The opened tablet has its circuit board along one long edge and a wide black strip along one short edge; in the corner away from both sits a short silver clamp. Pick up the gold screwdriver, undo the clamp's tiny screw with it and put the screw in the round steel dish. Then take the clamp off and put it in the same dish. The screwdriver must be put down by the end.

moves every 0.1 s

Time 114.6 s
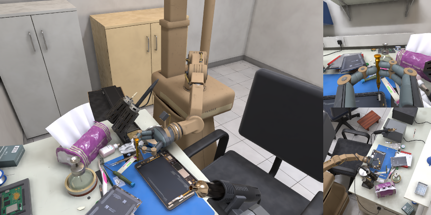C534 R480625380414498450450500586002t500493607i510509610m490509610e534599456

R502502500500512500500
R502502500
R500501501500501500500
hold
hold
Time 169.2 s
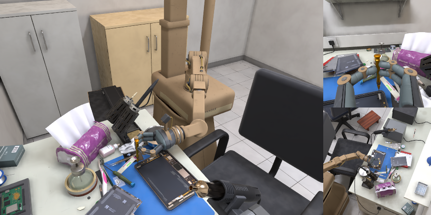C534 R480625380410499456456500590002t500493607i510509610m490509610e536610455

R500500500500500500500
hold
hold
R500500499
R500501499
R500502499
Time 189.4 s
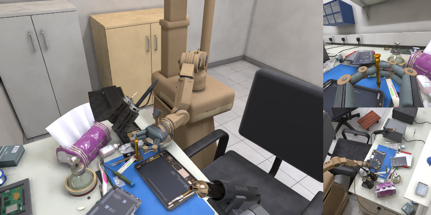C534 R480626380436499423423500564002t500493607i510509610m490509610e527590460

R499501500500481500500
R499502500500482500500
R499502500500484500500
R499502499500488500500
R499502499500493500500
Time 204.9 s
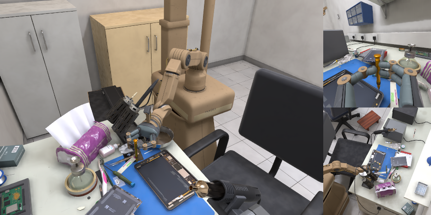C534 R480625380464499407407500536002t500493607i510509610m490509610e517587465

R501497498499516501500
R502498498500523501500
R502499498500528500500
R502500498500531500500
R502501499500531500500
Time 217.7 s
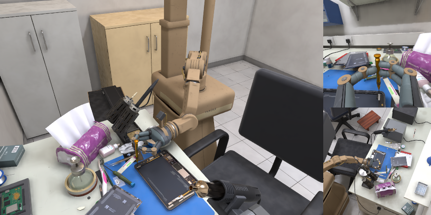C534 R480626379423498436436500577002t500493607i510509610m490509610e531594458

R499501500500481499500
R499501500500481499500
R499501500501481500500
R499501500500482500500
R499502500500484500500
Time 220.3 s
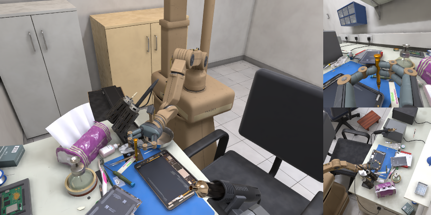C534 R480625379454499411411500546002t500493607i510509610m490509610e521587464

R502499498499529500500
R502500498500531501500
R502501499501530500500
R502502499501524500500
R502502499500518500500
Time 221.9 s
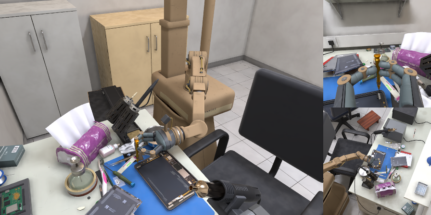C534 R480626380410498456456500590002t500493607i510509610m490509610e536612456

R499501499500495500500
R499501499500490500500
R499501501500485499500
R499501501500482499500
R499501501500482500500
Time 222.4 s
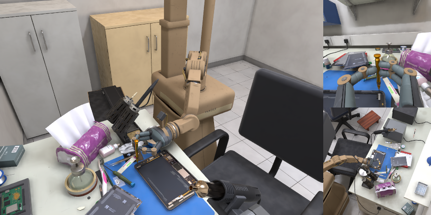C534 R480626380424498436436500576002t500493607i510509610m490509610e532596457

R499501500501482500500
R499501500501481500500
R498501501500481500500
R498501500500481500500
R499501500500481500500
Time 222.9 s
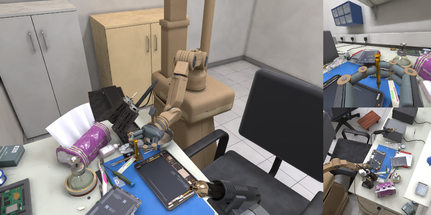C534 R480626380451499413413500549002t500493607i510509610m490509610e523588462

R499502500500484500500
R499502500500488500500
R500502499501493500500
hold
hold
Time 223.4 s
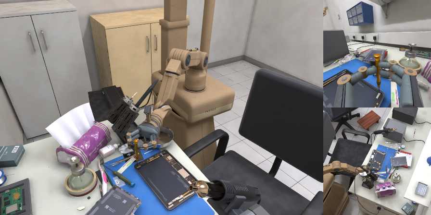C534 R480626380465499406406500535002t500493607i510509610m490509610e517588465

hold
hold
hold
hold
hold
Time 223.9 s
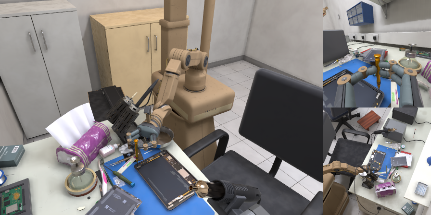C534 R480626380465499406406500535002t500493607i510509610m490509610e517588465

hold
hold
hold
hold
R500499499
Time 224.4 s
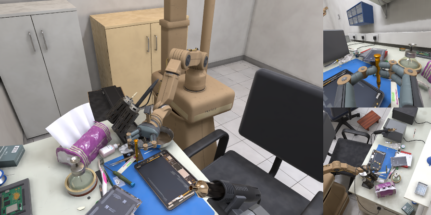C534 R480626380465499406406500535002t500493607i510509610m490509610e517588465

R500497499500502500500
R500496498499508501500
R501497498499515501500
R501498498500523501500
R502499498500529500500
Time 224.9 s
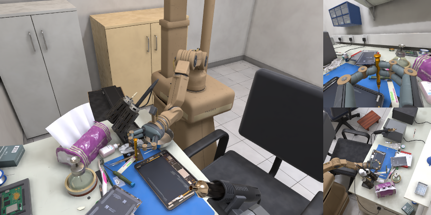C534 R480624379445498416416500555002t500493607i510509610m490509610e524588462

R502500498500531500500
R502501498500530500500
R503502499500524500500
R502502499500518500500
R501501500500513500500
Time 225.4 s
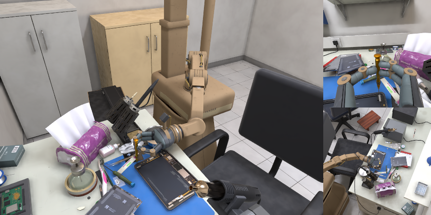C534 R480625379413498451451500587002t500493607i510509610m490509610e535605456

hold
R500500500500501500500
R500500500
hold
hold
hold
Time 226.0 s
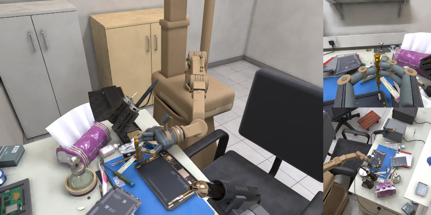C534 R480625380410499456456500590002t500493607i510509610m490509610e536610455

R500501500
R500502500
R500503500
hold
hold
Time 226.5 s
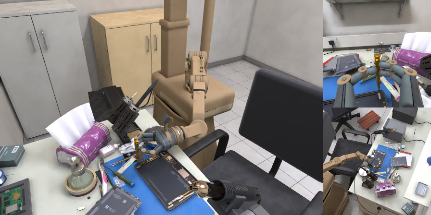C534 R480626380410499456456500590002t500493607i510509610m490509610e536611455

R500501499
hold
hold
hold
R500501500500495500500
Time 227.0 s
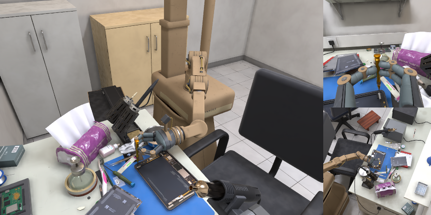C534 R480626380411498455455500589002t500493607i510509610m490509610e536612456

R499501500500490500500
R499501501500486500500
R499501500500483500500
R498501500501481499500
R499501501501481499500
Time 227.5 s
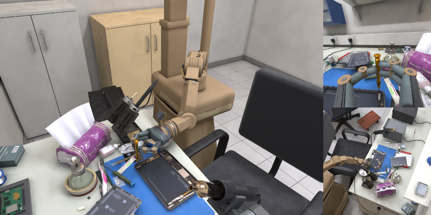C534 R480626380428499430430500572002t500493607i510509610m490509610e531593458

R499501501500481500500
R499501500500481500500
R499501500500481500500
R499501500500482500500
R499501500500484500500
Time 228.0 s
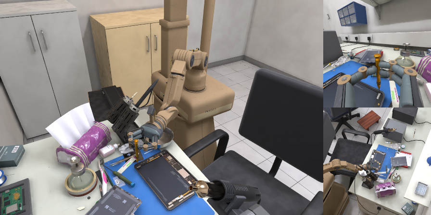C534 R480626380454499411411501546002t500493607i510509610m490509610e521588463

R499501499500488500500
R500501499500493501500
hold
hold
hold
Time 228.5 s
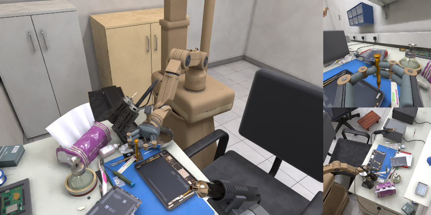C534 R480626380465499406406500535002t500493607i510509610m490509610e517588465

hold
hold
hold
hold
hold
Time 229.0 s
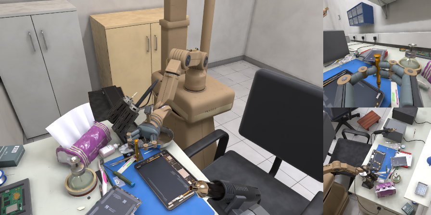C534 R480626380465499406406500535002t500493607i510509610m490509610e517588465

hold
hold
hold
hold
R500499499
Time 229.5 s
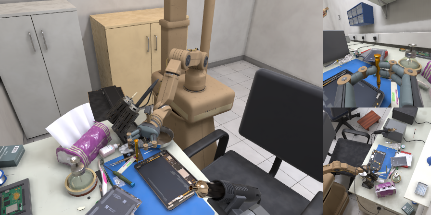C534 R480626380465499406406500535002t500493607i510509610m490509610e517588465

R500497499500502500500
R500496498500508500500
R501497498500516500500
R501498498500523501500
R502499498500528501500
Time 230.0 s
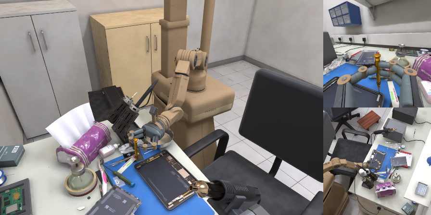C534 R480624379441498419419500559002t500493607i510509610m490509610e524587462

R502500498500531500500
R502501498500531500500
R503501499500524500500
R503502499500518500500
R501501500500512500500
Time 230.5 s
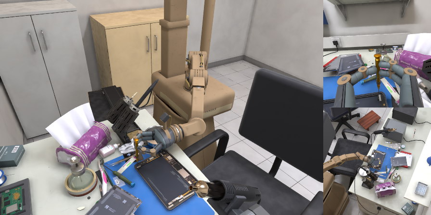C534 R480625379412499453453500588002t500493607i510509610m490509610e535605456

R501502500500506499500
R500501500500502500500
hold
hold
R500501500
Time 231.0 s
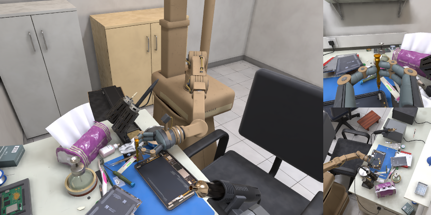C534 R480625380410499456456500590002t500493607i510509610m490509610e536611455

R500502500
R500502500
R500502500
hold
hold
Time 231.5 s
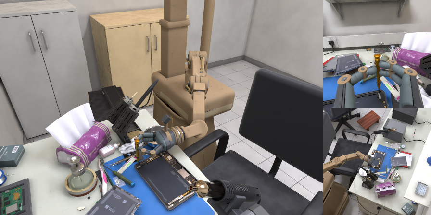C534 R480626380410499456456500590002t500493607i510509610m490509610e536612456

hold
hold
hold
hold
hold
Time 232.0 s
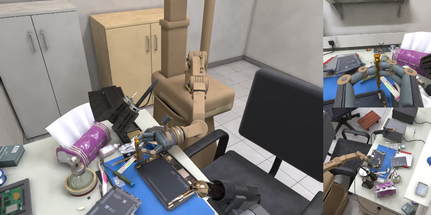C534 R480626380410499456456500590002t500493607i510509610m490509610e536612456

hold
hold
hold
R499501499501499500500
R499501500501495500500
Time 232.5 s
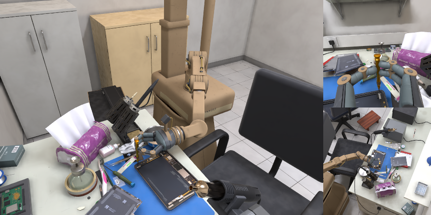C534 R480626379411499455455500589002t500493607i510509610m490509610e536611455

R499501500500490500500
R499501501500486500500
R499501501500483500500
R498501501500481500500
R498501500500481499500
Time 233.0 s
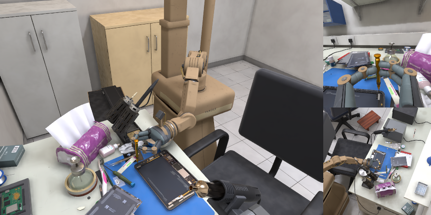C534 R480626380428498430430500572002t500493607i510509610m490509610e530593458

R499501500501481499500
R499501500501481500500
R499501500500481500500
R499501500500482500500
R499502500500484500500
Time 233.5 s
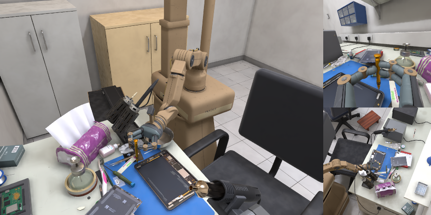C534 R480626380456499410410501544002t500493607i510509610m490509610e521588463

R500502500500488500500
R500502499500493501500
hold
hold
hold
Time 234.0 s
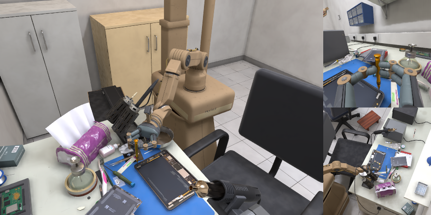C534 R480626380465499406406500535002t500493607i510509610m490509610e517588465

hold
R500499499
R500497499500502500500
R500496498500508500500
R501497498500515500500
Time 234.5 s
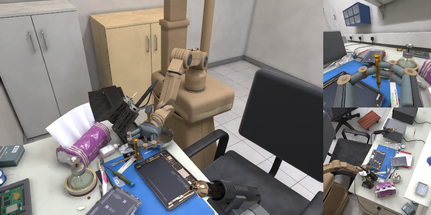C534 R480625380457499410410501543002t500493607i510509610m490509610e519587465

R502498498500523501500
R502499498500529501500
R502500498500531500500
R502501499500530500500
R502501499500525500500
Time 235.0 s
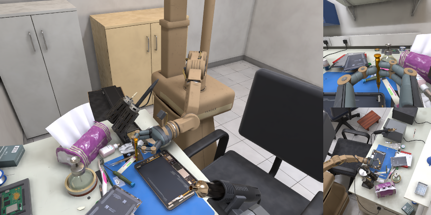C534 R480624379418498443443500582002t500493607i510509610m490509610e532596457

R502502499500519500500
R502502500500512500500
hold
R500500500500501500500
hold
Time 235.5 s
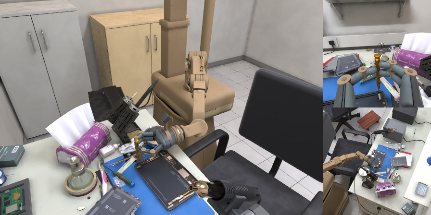C534 R480625380410499456456500590002t500493607i510509610m490509610e536610455

hold
hold
R499501500
R499502500
R500503499
R500503499
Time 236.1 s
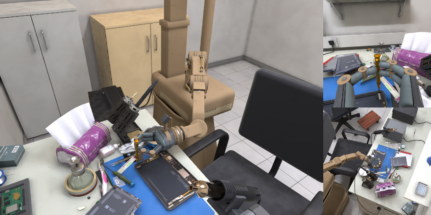C534 R480626380410499456456500590002t500493607i510509610m490509610e536612456

R500502500
hold
hold
hold
R499501499500495500500
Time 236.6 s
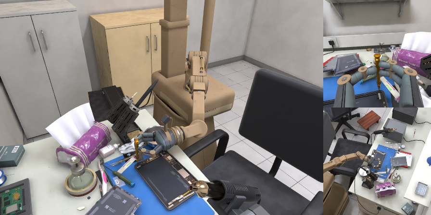C534 R480626380410499456456500590002t500493607i510509610m490509610e536612456

R499501500500490500500
R499501501500486500500
R499501501501483500500
R498501501501481500500
R498501500500481499500
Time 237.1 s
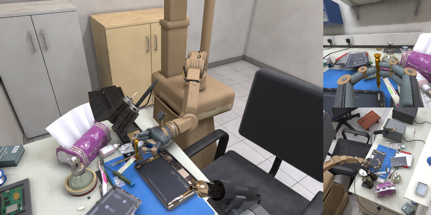C534 R480626380426498433433500574002t500493607i510509610m490509610e530593458

R499502500500481499500
R499502500500481500500
R499501500500481500500
R499502500501482500500
R499502500501484500500
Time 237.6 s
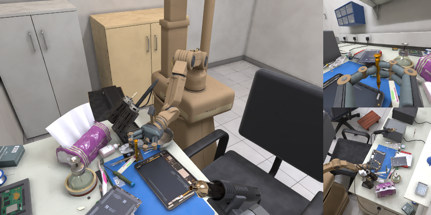C534 R480626380451499413413500549002t500493607i510509610m490509610e521588463

R499502500500488500500
R499502499500493500500
hold
hold
hold
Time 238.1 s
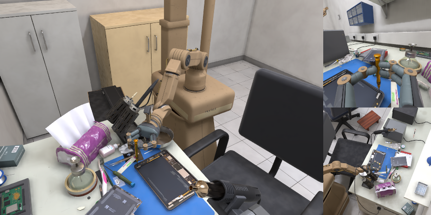C534 R480626380465499406406501535002t500493607i510509610m490509610e517588465

hold
R500499499
R500497499500502501500
R500497498500508501500
R501497498499516501500
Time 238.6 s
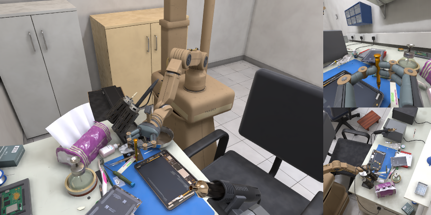C534 R480625380460499408408500540002t500493607i510509610m490509610e519587465

R501498498499523501500
R501499498500529500500
R502500498500531500500
R503500498500530500500
R503501499500524500500
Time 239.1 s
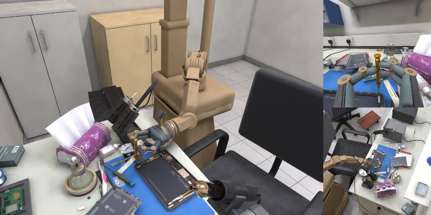C534 R479624379424498435435500576002t500493607i510509610m490509610e532596457

R502502499500518500500
R501502500500513499500
hold
hold
hold
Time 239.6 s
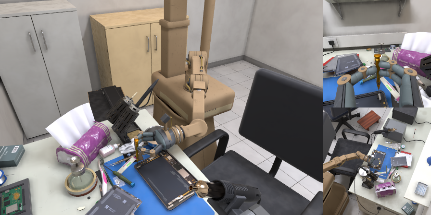C534 R480625380410499456456501590002t500493607i510509610m490509610e536610455

R501500500500500501500
R502501501
R502502501
R501502500
R500502500
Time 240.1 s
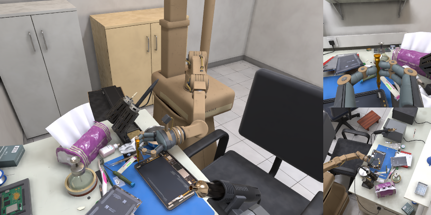C534 R481626380410498456456500590002t500493607i510509610m490509610e536610455

hold
hold
R500498499
R500496499
R500497500
hold
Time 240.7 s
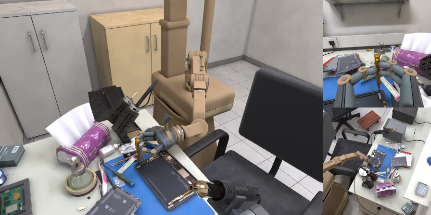C534 R481625380410499456456500590002t500493607i510509610m490509610e536609455

hold
hold
R500499500
R500498500
R499496499501498500500
R499495499500496500500
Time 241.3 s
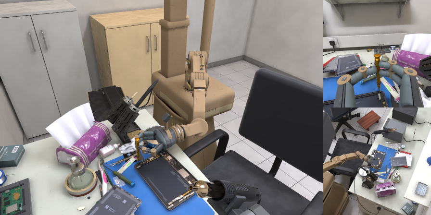C534 R481624380411499455455500589002t500493607i510509610m490509610e536607455

R499496500500496500500
R499497500500496499500
hold
R500500499500499500500
R500500499
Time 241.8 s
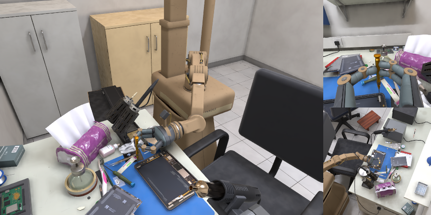C534 R480623380414499450450500586002t500493607i510509610m490509610e535601456

hold
hold
R500495500e500495500
R500487500e500487500
R500480500e500480500
R500476500e500476500
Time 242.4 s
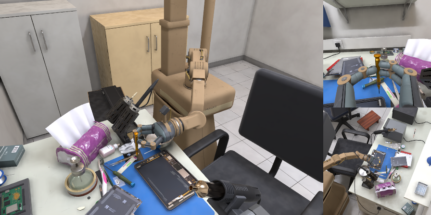C534 R480617380414499450450500586002t500493607i510509610m490509610e535595456

R500476500e500476500
R500479500e500478500
R500484500e500483499
hold
hold
